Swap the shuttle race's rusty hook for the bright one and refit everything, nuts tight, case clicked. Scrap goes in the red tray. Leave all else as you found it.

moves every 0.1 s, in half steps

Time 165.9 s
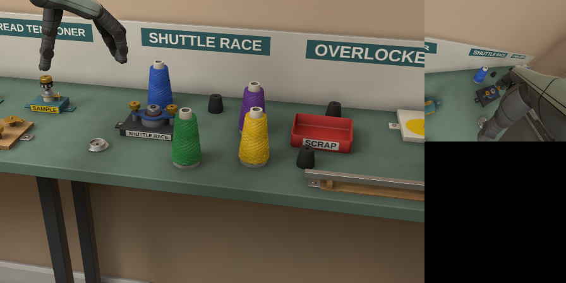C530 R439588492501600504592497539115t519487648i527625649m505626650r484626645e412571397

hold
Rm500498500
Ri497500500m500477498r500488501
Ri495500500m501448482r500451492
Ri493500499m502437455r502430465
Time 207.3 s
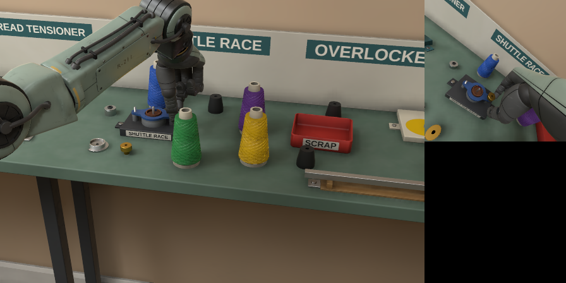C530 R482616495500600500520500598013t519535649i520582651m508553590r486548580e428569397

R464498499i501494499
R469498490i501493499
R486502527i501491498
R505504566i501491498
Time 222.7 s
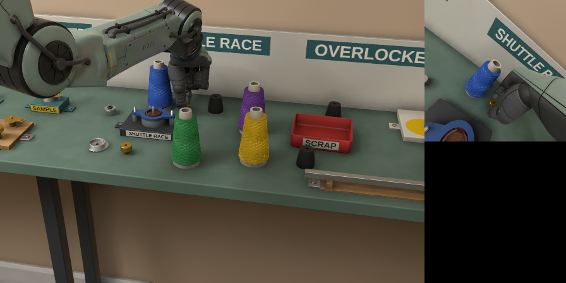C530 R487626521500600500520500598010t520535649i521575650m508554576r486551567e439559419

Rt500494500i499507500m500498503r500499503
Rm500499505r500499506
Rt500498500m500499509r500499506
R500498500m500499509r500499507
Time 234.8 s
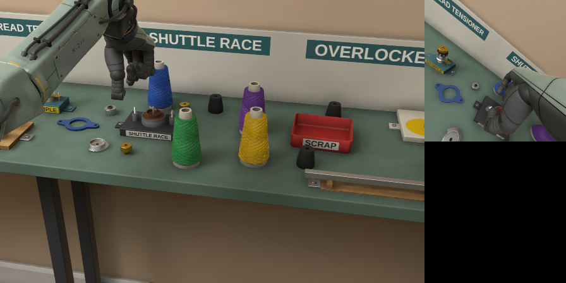C530 R460610501499600500519500598024t522526629i523587630m508553589r487548580e421571394

R588500492
R574500493
R556500494
R536500495
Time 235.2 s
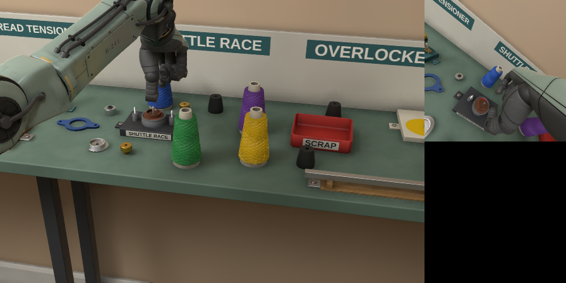C530 R475610499499600500519500598024t522526629i523587630m508553589r487548580e427569398

R518498497
hold
R500500500
hold
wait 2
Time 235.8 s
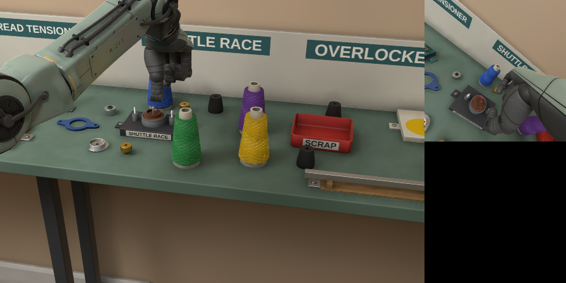C530 R477610499500600500520500598024t522526629i523587630m508553589r487548580e428569399

R490506503
R480516503
R474528504500502500500
R476538506
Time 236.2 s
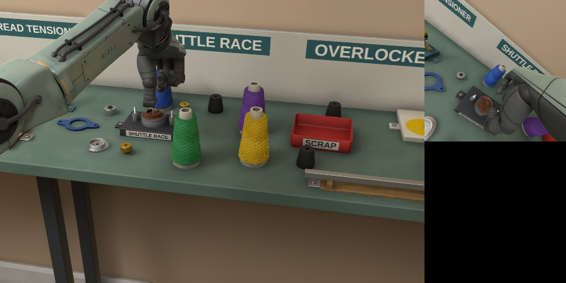C530 R473613499500600500520500598025t522526629i523587630m508553589r487548580e426570398

R486536503
R496530500
R500524500
R500520500
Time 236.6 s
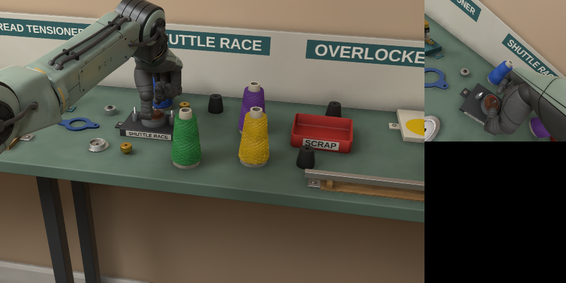C530 R472621500500600500520500598025t522526629i523587630m508553589r487548580e425570397

R500512500
hold
hold
Rt500502500i500499500
Rt500505500i500495500
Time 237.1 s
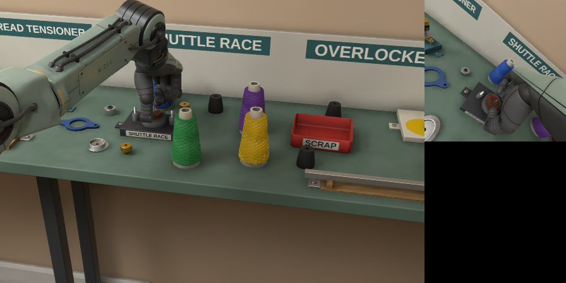C530 R471622500500600500520500598023t522527629i523586630m508553589r487548580e425570397

hold
Ri501495500
Rt500502500i501495501
hold
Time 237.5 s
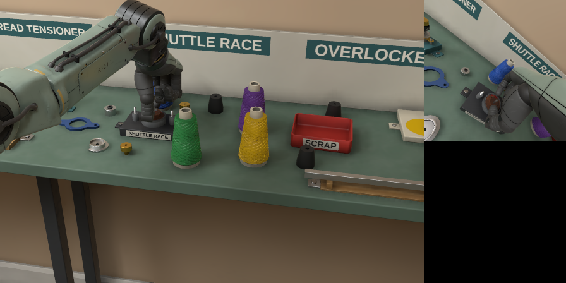C530 R471622500500600500520500598015t523532629i523579631m508553589r487548580e425570397

Rt499502500i500495500
Rt499503500i500494500
Rt500503500
Rt500501499i500498499r500500499
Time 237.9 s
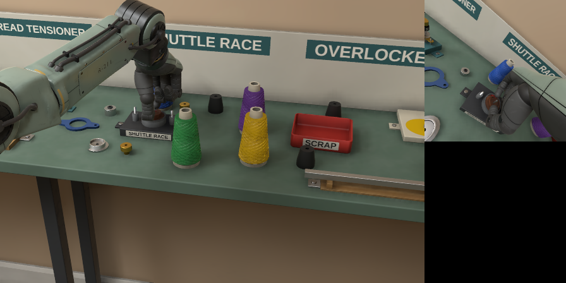C530 R472622500500600500520500598013t522532630i523576632m508553589r487548580e425570397

Rt501504498i501495497m500500498r500501497
Rt501508496i502492495m500500496r500500496
Rt501508496i502491495r500500496
Rt501510496i502489495m500500496r500500497
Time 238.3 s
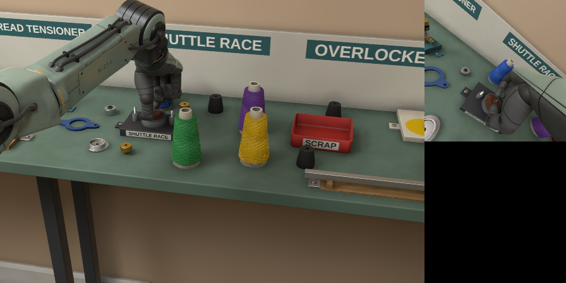C530 R472622500500600500520500598012t523533629i524576631m508553586r487548575e425570397

Rm500500496r500500497
Rm500500496r500500497
Rm500500496r500501497
R500500500m500500496r500501497
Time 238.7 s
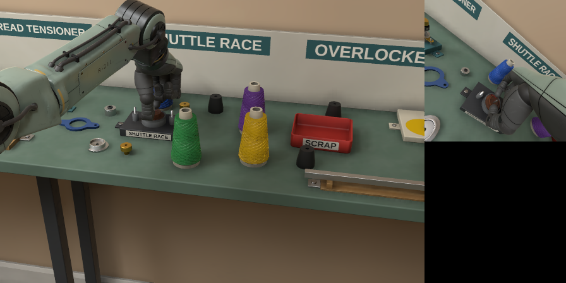C530 R472622500500600500520500598012t523533629i524576631m508553580r487549572e425570397

R500494500
R500486500t500509496m500500497r500501497
R500478500
R500474500m500501498r500501498
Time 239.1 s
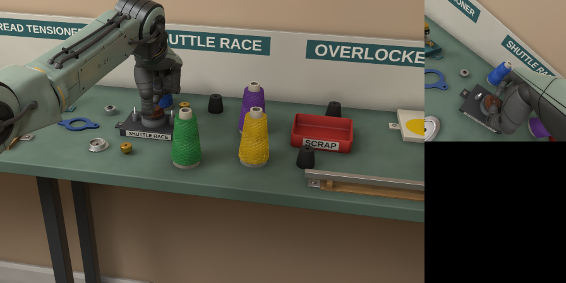C530 R472619500500600500521500598012t522533630i524576631m508553577r487550568e425570397

R500474500
R500472500
R502464500
R508454499502502498500
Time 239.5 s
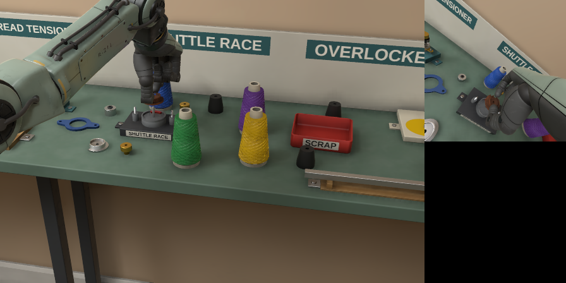C530 R472611500500600500521500598013t522533630i524576631m508554576r487551568e425570397

R522442496506508496500
R540434493508514495500
R561444490510520493500
R577458488513526491500
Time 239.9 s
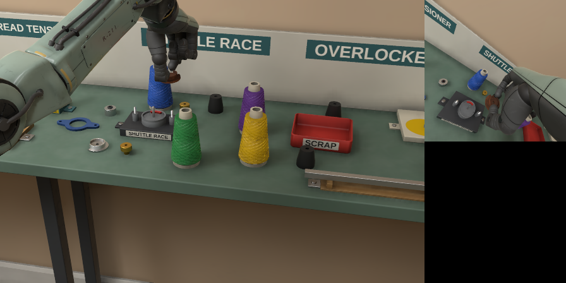C530 R483599498506600507533491594013t522533630i524576631m508554576r487551568e427570397

R585474488517528489500
R587488488519528489500
R587496488519528491500
R589500486518530493500
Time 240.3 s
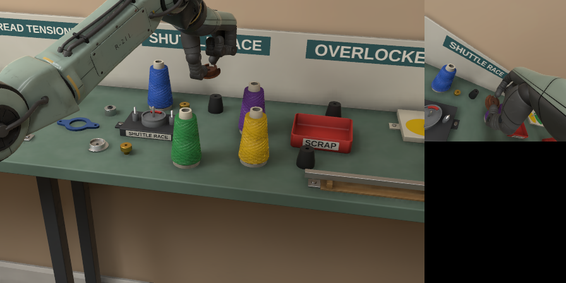C530 R503596496515597519551476583013t522533630i524576631m508554576r487551568e428570395

R593502487514532497500
R597502489508532501500
R600500491500530506500
R598500491495530512500
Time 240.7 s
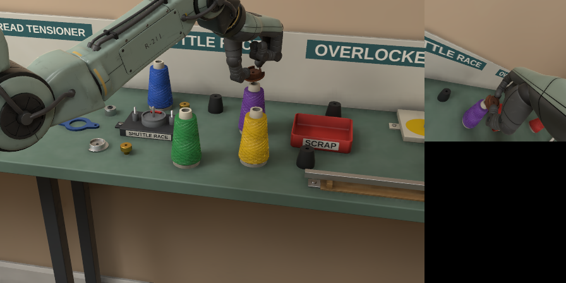C530 R525596493516597519570475567013t522533630i524576631m508554576r487551568e436567399

R596502491491530515500
R594504491489530515500
R592514493487530515500
R588526494487528515500
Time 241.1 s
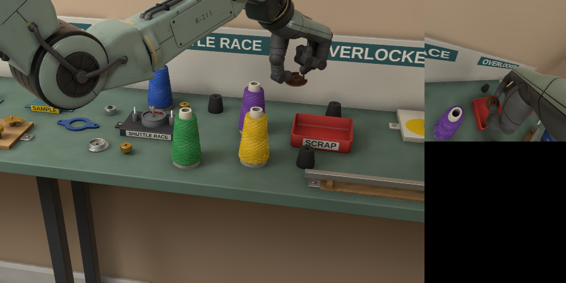C530 R545599491506599508586490551013t522533630i524576631m508554576r487551568e451559410

R572540495487524511500
R558550496488520507500
R542556497492514505500
R524558498496508502500
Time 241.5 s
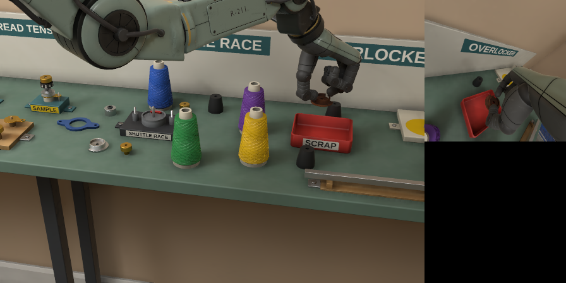C530 R557610489500600501592499539013t522533630i524576631m508554576r487551568e463548418

R510552499
R502536500
R498518500500500500500
hold
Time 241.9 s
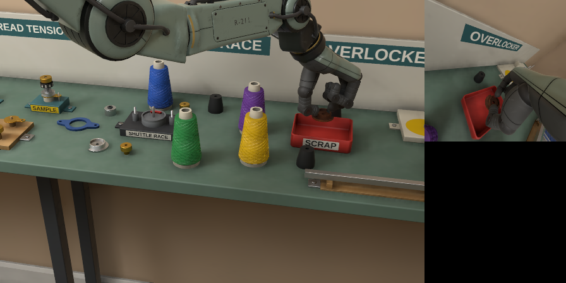C530 R558617489500600500592500538013t522533630i524576631m508554576r487551568e466546419

hold
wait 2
R504506500
R508512497
R510520497
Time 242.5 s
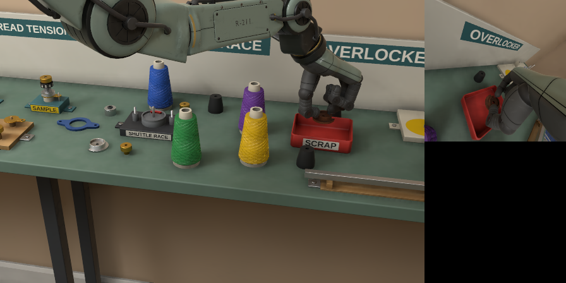C530 R558618489500600500592500539013t522533630i524576631m508554576r487551568e466545420

R510526497
R506524498
R502522500
R500522500
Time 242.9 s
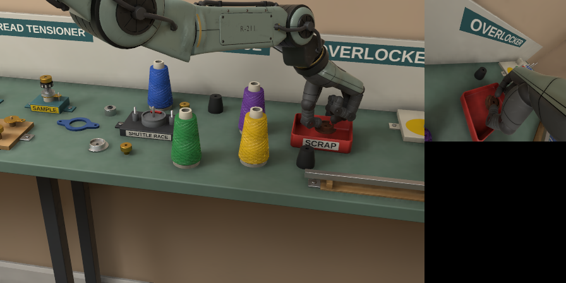C530 R560624489500600500592500539013t522533630i524576631m508554576r487551568e469542421

R500520500
R500520500
R500518500
R500510500
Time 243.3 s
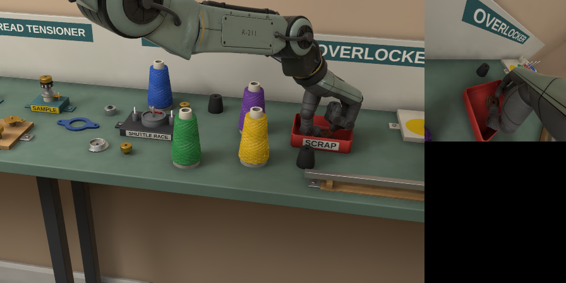C530 R560629489500600500592500539013t522533629i524576631m508554576r487551568e471539423

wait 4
Rt500505498i501494498
Rt500500501i500499500
Rt500499500i500501500
hold
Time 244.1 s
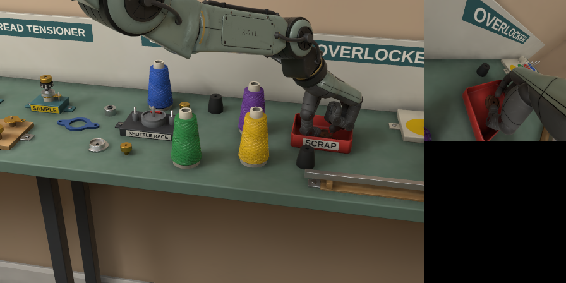C530 R560629489500600500592500539013t522533630i524576632m508554576r487551568e471539423

Rt500498500i500502500
Rt500498500i500502500
Rt500495500i499506500m500499502r500499502
Rt500495499i499507499m500499507r500498506
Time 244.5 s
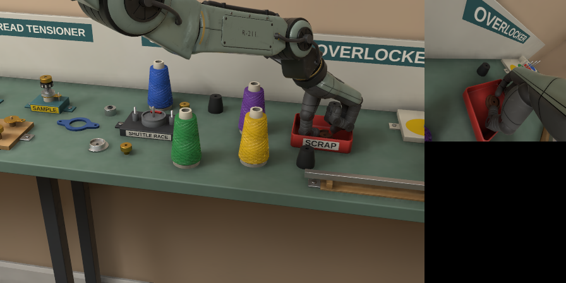C530 R560629489500600500592500539017t522530630i523580632m508554576r487551568e471539423

Rt500497499i499505499m500498509r500499506
Rt500500499m500499509r500499507
R500494500t500501500m500500506r500499506
R500482500m500501504
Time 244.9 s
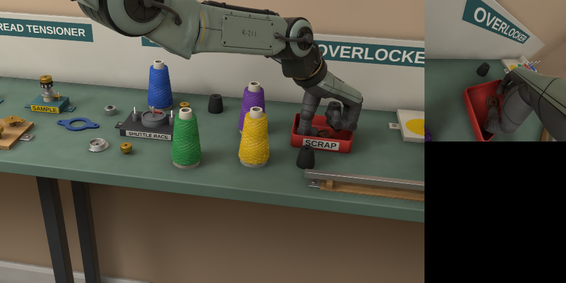C530 R560628489500600500592500539021t522528628i523585631m508552587r487548577e471539423

R500468500
R500452500r500500501
R496440498498500500500t500498500i500502500
R490430501498496500500
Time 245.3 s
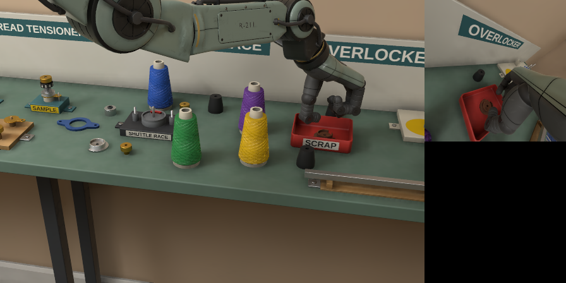C530 R560618489500600500592500538022t522528629i522585631m508553589r487548579e467544420

R480428499500492500500
R466432498500486500500
R454438499500480500500
R440450498498472502500
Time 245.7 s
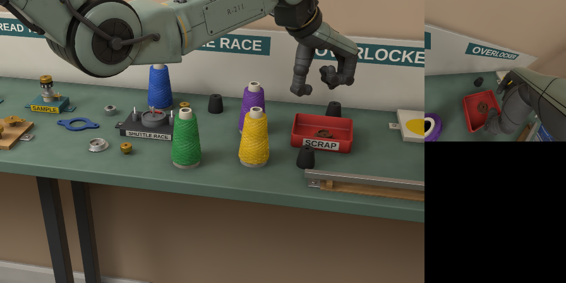C530 R553603488501600500588499548024t522526629i522587631m508553589r487548579e461551416

R426466497498466502500
R420480498500464502500
R416492498500462502500
R416498498500462502500
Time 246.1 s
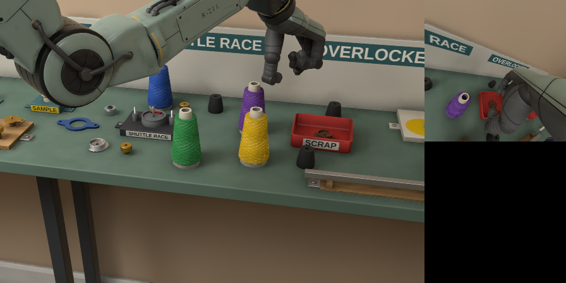C530 R535597488501600500572499569024t522526629i522587631m508553589r487548579e452559409

R416502498500462502500
R417502496498462502500
R417502496498462502500
R416502498500462502500
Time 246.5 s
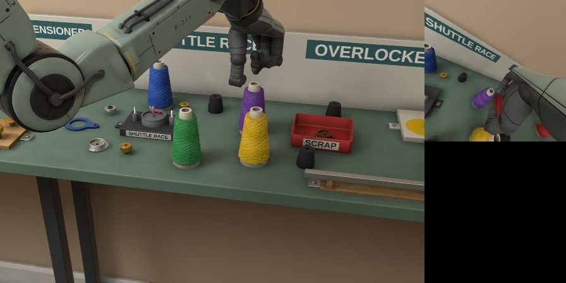C530 R517597487501600500549499587024t522526629i522587631m508553589r487548579e443564404

R416502498500462502500
R416502498500462502500
R418502498500462502500
R415502496498462502500
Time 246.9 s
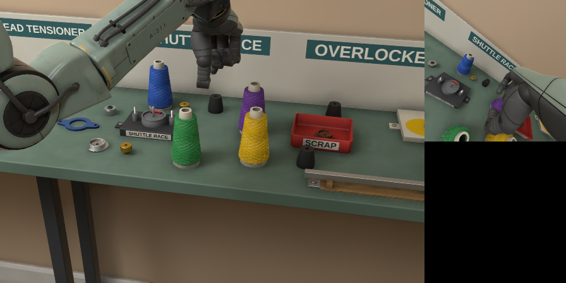C530 R498597486502600501522499597024t522526629i522587631m508553589r487548579e436567399

R415502496498464502500
R416502498500464504500
R416504498500462504500
R418502498500462502500
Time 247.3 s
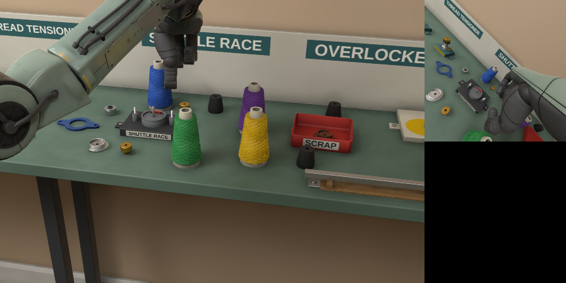C530 R479597486501600501494499600024t522526629i522587631m508553589r487548579e431569396

R416504498498462502500
R416510498498462502500
R417522496500462502500
R424538497500466502500
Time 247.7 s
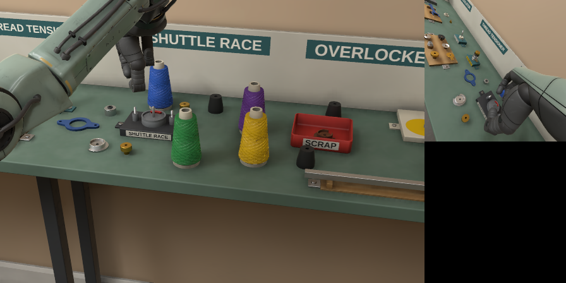C530 R461600485501600501466500594024t522526629i522587631m508553589r487548579e426570394

R432554499500470502500
R450564498500478502500
R472566498500486502500
R486554499
